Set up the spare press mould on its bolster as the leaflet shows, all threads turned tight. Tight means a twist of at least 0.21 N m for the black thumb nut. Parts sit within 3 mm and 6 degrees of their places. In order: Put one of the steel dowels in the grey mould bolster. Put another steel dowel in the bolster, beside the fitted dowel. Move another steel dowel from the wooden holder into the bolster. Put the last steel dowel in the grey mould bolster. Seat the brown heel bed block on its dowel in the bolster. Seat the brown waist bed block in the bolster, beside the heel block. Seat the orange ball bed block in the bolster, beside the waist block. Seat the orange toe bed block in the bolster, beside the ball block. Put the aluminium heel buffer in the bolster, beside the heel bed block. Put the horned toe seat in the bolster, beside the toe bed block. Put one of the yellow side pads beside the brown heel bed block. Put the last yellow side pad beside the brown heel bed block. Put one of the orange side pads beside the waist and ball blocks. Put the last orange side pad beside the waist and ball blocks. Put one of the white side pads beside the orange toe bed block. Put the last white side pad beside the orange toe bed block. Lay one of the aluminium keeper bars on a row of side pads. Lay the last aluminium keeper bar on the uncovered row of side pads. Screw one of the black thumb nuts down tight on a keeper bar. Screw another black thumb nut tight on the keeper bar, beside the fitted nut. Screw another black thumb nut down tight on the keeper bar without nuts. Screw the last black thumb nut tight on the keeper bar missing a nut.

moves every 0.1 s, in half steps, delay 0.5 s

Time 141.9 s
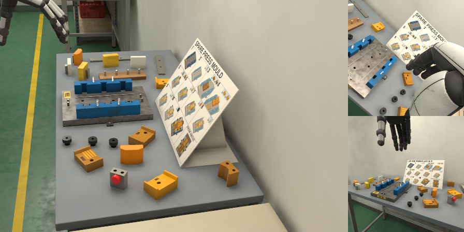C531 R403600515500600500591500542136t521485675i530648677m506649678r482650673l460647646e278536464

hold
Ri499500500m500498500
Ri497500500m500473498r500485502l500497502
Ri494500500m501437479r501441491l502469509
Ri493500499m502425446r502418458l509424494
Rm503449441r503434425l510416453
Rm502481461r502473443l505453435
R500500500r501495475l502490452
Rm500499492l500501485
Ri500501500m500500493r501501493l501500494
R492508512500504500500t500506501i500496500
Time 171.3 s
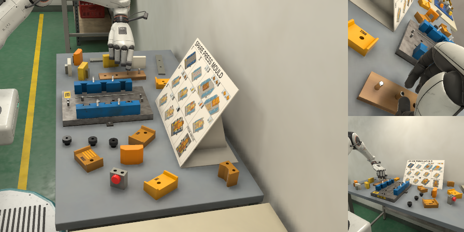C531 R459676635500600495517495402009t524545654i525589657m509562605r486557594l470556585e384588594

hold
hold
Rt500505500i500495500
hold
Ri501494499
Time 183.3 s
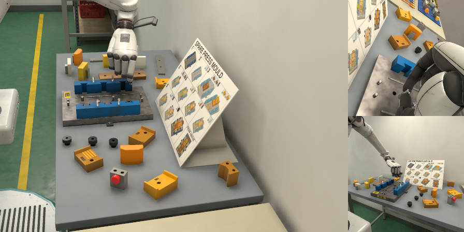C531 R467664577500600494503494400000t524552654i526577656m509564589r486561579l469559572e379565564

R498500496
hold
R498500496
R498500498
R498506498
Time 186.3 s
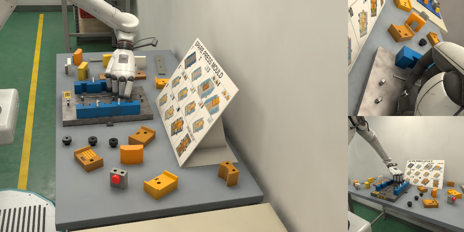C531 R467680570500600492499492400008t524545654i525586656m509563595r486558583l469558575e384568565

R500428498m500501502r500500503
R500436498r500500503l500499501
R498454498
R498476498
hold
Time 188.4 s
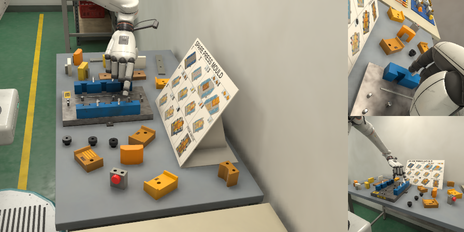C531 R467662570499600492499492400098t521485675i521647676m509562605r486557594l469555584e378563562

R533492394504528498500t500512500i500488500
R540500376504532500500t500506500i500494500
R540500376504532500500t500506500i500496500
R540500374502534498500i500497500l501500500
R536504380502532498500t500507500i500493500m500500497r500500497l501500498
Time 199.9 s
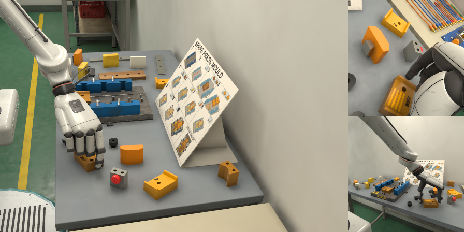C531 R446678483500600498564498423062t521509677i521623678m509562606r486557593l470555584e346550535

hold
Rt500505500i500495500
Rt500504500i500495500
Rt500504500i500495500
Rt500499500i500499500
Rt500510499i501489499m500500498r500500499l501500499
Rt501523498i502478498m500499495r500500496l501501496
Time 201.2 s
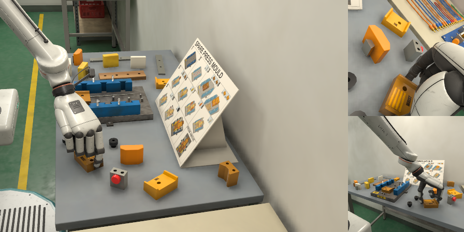C531 R446679483501600498564498423049t522517677i522614678m509561601r486557590l470556581e346550535

R498388526500504500500m500500496r499501496l500501497
R496396566500510500500m500501496r499501497l500501497
R494430602500514502500
R492468624502518502500m500502498r500502498l500501498
R489492638502520502500
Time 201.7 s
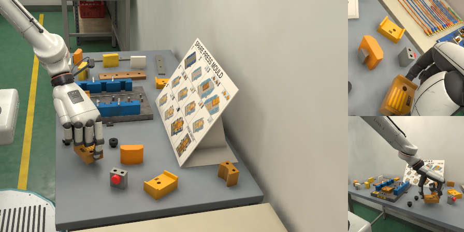C531 R446667482501600498564498423049t522517677i521614678m509561595r486558585l470558576e341550537

R489502642502520504500
R489502642504520504500r499502499
R491502640506520504500
R489502640506520502500
R489504640504520502500
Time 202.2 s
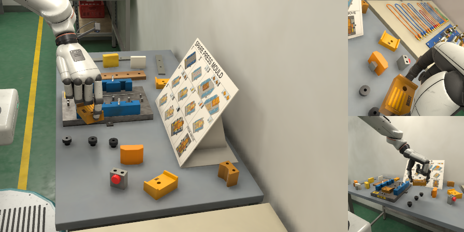C531 R444648510502600496552496414050t522517677i521614678m509563589r486560580l469559572e324551538

R490520626504518504500
R491548610506516504500
R493566578506512502500
R496564538
R497546510
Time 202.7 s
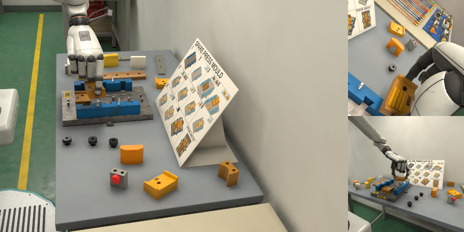C531 R441648544502600496535496406050t522517677i521614678m509563589r485561579l469560572e333550537

R498520500
hold
R500498498
hold
hold
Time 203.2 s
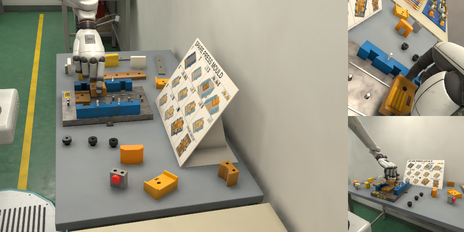C531 R440663566500600497525497403050t522517677i521614678m509563589r485561579l469560572e350551548

R498514498
R498528498
R498528498
R498518498
R500518500
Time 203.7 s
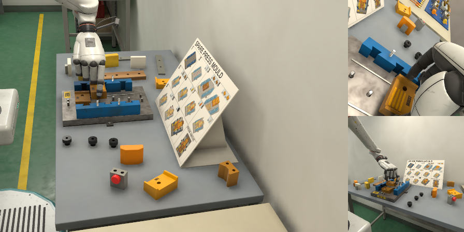C531 R440663566500600498525498403050t522517677i521614678m509563589r485561579l469560572e350551547

R500522500
R498514498
R498502498
hold
hold
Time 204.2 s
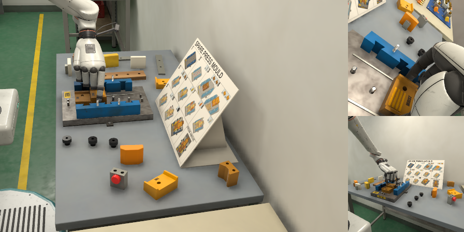C531 R440669565500600498525498403050t522517677i521614678m509563589r485561579l469560572e353552549

Rt500517498i501483498
Rt501500500i500499500
Rt500499500i500501500
Rt500499500i500501500
Rt500499500i500502500
Rt500498500i500502500
R500500498t500493500i500508500m500499506r500498505l501498505
Rt500494500i501507500m500498510l500498504
Rt499497500i500504500m500498510r500497509l501497508
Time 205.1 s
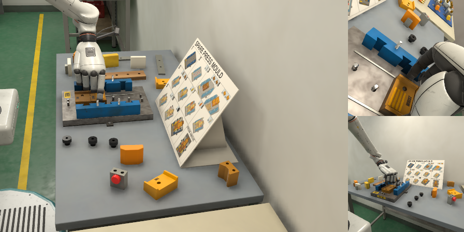C531 R440672565500600498525498403054t522514677i521617678m509563589r485561579l469560572e354552550

Rm500500508r500500506l500499505
R498486498t500501500m500501506r500501505l500500504
R498466498r500500503l501500502
R508440506500494500500l501500502
R523420519500484502500r500499502l501500502
R545428541500468502500r500499502
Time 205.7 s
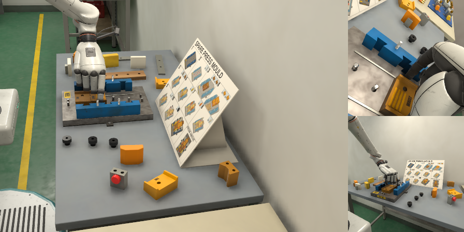C531 R440672565500600498525498403063t521509677i521624678m509561600r486558588l469556579e354552550

R572462565500450500500l501499502
R589488580500440500500
R595498584500436500500
R597500586502432498500
R595500584502432496500
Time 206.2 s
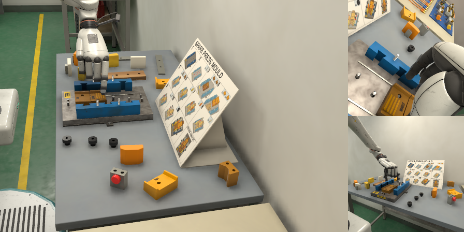C531 R445656570500600499538499407063t521509677i521624678m509562605r486558593l470556583e350551547

R593500582504434496500
R595498584504434496500
R595502584504434496500
R595508582506436496500
R584528571506444494500
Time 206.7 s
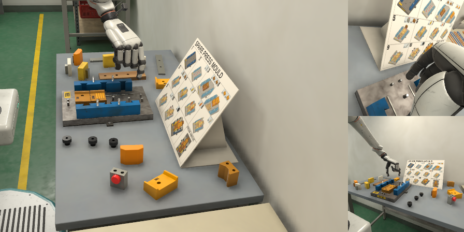C531 R470655593499600497584499445063t521509677i521624678m509562605r486557594l470555585e361554555

R565558552506456494500
R540572533506472494500
R517562511506488496500
R502540500
R498516498
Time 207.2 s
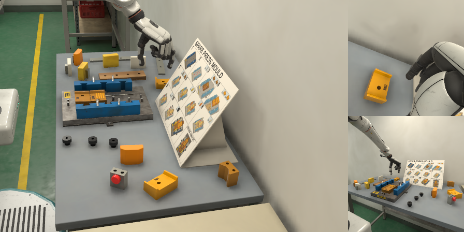C531 R494657614499600497600501497063t521509677i521624678m509562605r486557594l470555585e374561561

hold
hold
hold
hold
hold
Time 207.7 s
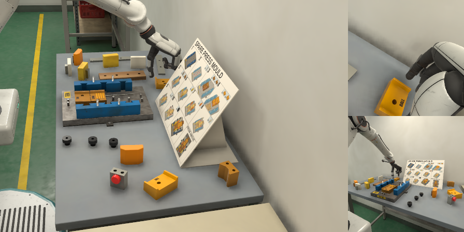C531 R501671620501600499599499516063t521509677i521624678m509562605r486557594l470555585e385568565

R496498498
hold
R498498498
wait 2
R502512498
R504524498
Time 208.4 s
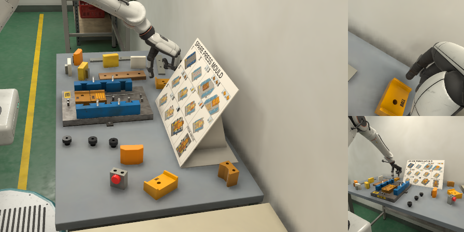C531 R501671620501600500599499515063t521509677i521624678m509562605r486557594l470555585e385568564

R502532498
R500526498500500498500
R498514498
hold
hold
R498498498
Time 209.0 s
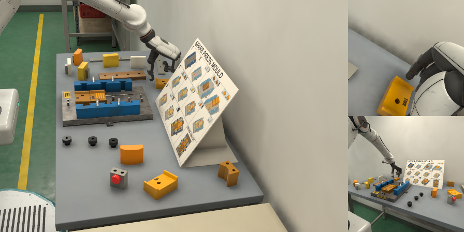C531 R502675620501600500599499515063t521509677i521624678m509562605r486557594l470555585e386569565

Rt500503500i500497500
Rt500505500i500495500
Rt500505500i500495500
Rt500504500i500495500
Rt499504500i500495500
Rt499504500i500495500
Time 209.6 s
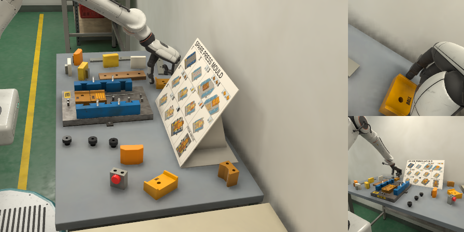C531 R502678620502600500599498515062t521509677i521624678m509562605r486557594l470555585e387570566

Rt500504500i501495500
Rt501516499i501484499m500500497r500500497l500501497
Rt502528496i503473496m500499495r500500496l501500496
Rt502532495i503469495m500500495r500500496l501501496
R500494498t502533494i503467494m500500495r500500496l501501496
R500476498t502533495m500500496r500501496
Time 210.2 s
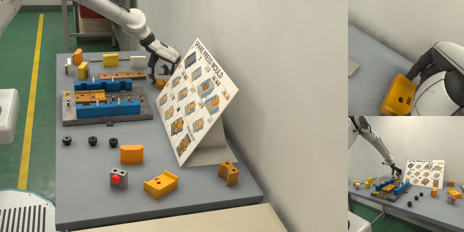C531 R502678620502600500599498515052t521516677i521616678m509562605r486557594l470555585e387570566

R498450496m500500496r500501496l500501497
R491418489500506500500m500500496r500501496l500501497
R479400479500518500500m500500496r500501496l500501497
R457418455500538500500m500500496r500501496l500501497
R434448432500554502500
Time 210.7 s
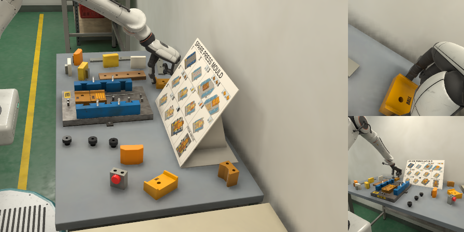C531 R502677620502600500599498515049t522518677i521614678m509562597r486558587l470557578e387570565

R421474417498566502500m500501497r499502498l500501498
R415488410498572502500
R414498408496574502500
R412500406496576504500
R414500408496576504500
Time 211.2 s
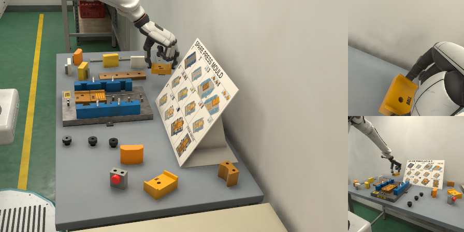C531 R493657611502600501599498489049t522518677i521614678m509562591r486559581l469559574e374561560

R414500406496576506500
R416504408498572506500
R421510415498568504500
R446526440496548504500
R474538470496522506500
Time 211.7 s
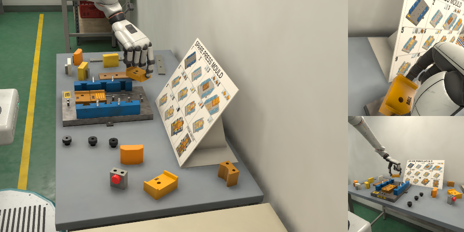C531 R470656587503600500569498427050t522518677i521614678m509563589r485560580l469559573e362555555

R491532489496508506500
R496512496
hold
hold
R498514498
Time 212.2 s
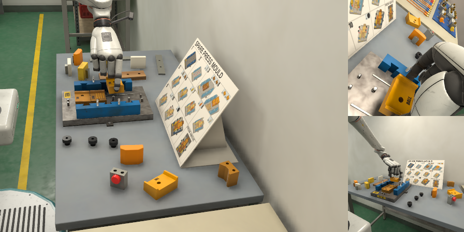C531 R454660570502600500527499404050t521518677i521614678m509563589r485560580l469559573e358553552

R498530498
R498528498
R498518498
R498518498
R498520498
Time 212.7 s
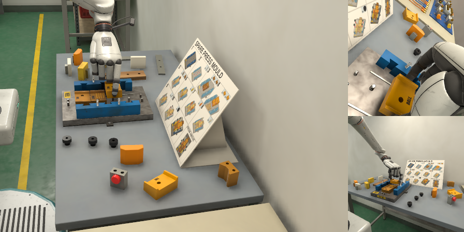C531 R453663569500600498525498403050t521518677i521614678m509563589r485560580l469559573e361554553

R498512498
hold
hold
R498498500
R498500500t501519498i502482498m500501500
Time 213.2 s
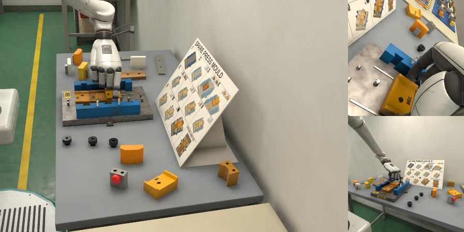C531 R453671569500600498525498403050t521518677i521614678m509563589r485560580l469559573e364556555

Rt500502500i500498500m500501500
Rt500499500i500501500m500499500
Rt500499500i500501500m500499500
Rt500498500i500501500
Rt500498500i500502500
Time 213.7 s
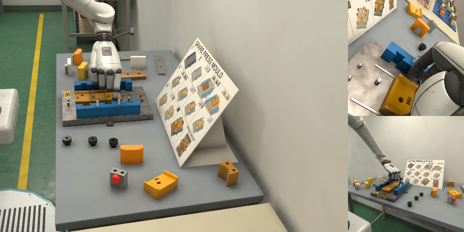C531 R453672569500600498525498403050t521518677i521614678m509563589r485560580l469559573e365556555

Rt500493500i500507500m500499505r500498503l500499502
Rt500494500m500498509r500499505l501497507
Rm500499512r500499505l501498504
Rt500499500m500500509r501496505l502497505
R498488498m500501506r500498507l501498504
R500464498t500501500r500500506l501498504
R505438486500494500500m500501502r500501505
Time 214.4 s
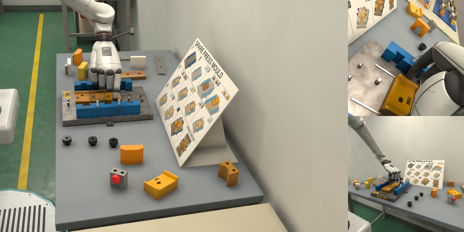C531 R453672569500600498525498403061t521510677i521623678m509561594r486559583l469558576e365556555

R514418465500482500500l500501502
R528426434500466500500
R542458400500448500500l500501502
R550488381500436500500
R550498379500436498500
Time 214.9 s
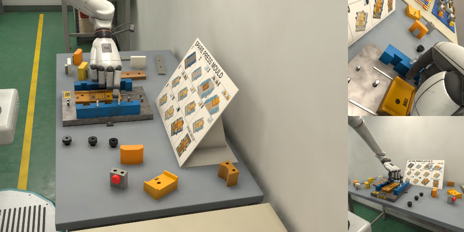C531 R453667569500600498526498403063t521509677i521624678m509562604r486557592l470554582e363555555

R545498387500442496500
R536498408500452496500
R529498424500460496500
R529498430498464494500
R526498436498468494500
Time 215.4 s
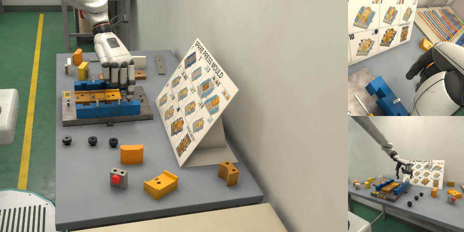C531 R465655542499600499569500428063t521509677i521624678m509562605r486557594l470555585e347550541

R522498443498474496500
R519500449500476498500
R519500449500476498500
R519500449500478498500
R519500449500476498500
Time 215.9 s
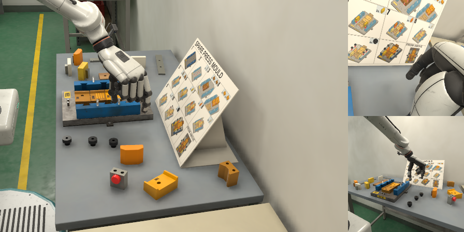C531 R474655522500600499591500458063t521509677i521624678m509562605r486557594l470555585e347550538

R519500447500474498500
R521500447500474498500
R521500449500474498500
R519500447500474498500
R524500439500470498500
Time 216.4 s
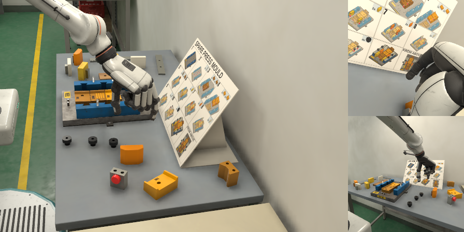C531 R480655508501600499599499484063t521509677i521624678m509562605r486557594l470555585e354552534

R531500428500462500500
R533502416500456500500
R533502418502456500500
R531502426502460500500
R528502432500464498500
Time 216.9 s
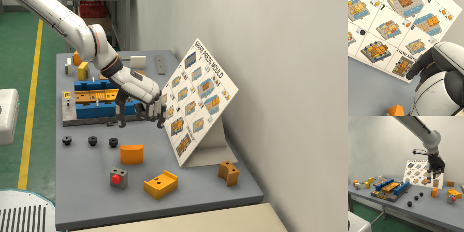C531 R487655493502600500599498511063t521509677i521624678m509562605r486557594l470555585e366556525

R526506432500464498500
R524524439502468500500
R522542445502472500500
R519550451500476500500
R512552469498484500500
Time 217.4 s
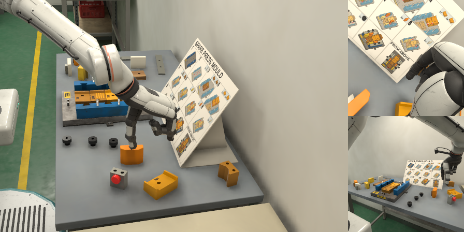C531 R496655472502600500587498549063t521509677i521624678m509562605r486557594l470555585e385571506

R503552488
R498532500500498500500
R498510502
hold
hold
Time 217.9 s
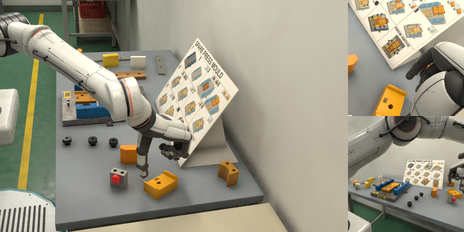C531 R502665457502600502572497569063t521509677i521624678m509562605r486557594l470555585e399595492

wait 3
R496496504
hold
hold
R498498502
hold
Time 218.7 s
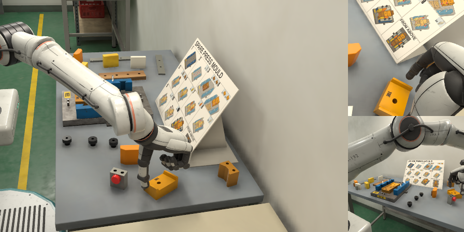C531 R502670457502600502571497570063t521509677i521624678m509562605r486557594l470555585e399597491

R500504504
R500516504
R502528504
R500530502
R498524502
hold
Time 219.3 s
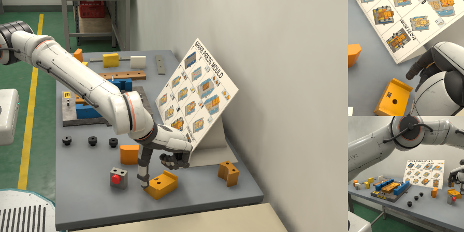C531 R502670458502600502571497570063t521509677i521624678m509562605r486557594l470555585e399596491

R498498502498502500500
hold
hold
Rt500504500i501495500
hold
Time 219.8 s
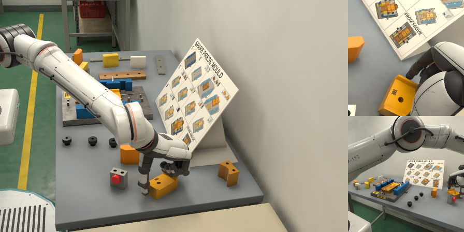C531 R503677458502600502571497570063t521509677i521624678m509562605r486557594l470555585e400598491

Rt500504500i500495500
Rt500504500i500495500
Rt500504500i500495500
Rt500504500i500495500
Rt500504500r500500499
